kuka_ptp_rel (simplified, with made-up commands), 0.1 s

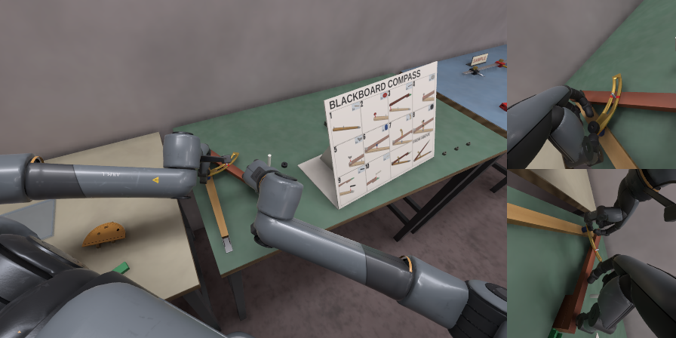R joints 49 17 -77 102 5 -64 22, 496 170 49, 53 -14 -84, 36 93 7, 36, tips 17 11 123, 27 82 124, 6 44 75, -13 40 67. L joints 5 87 -37 131 24 -67 97, 475 354 37, 1 0 -100, -85 -53 -1, 16, tips 18 -24 108, 26 -69 109, 6 -44 75, -13 -40 66. Torso joints 618. Base. Head 25 49. Camera 119 32 571, 60 28 -75, 42 -91 0

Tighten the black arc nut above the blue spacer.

R: GRIP(34.6)
L: PTP_REL {A1 -0.06, A2 -0.06, A3 -0.06, A4 -0.02, A5 -0.14, A6 0.01, A7 0.04}
L: GRIP(15.6)
L: SET_thumb({thumb_x 0.0, thumb_y -1.0, thumb_z 0.0})
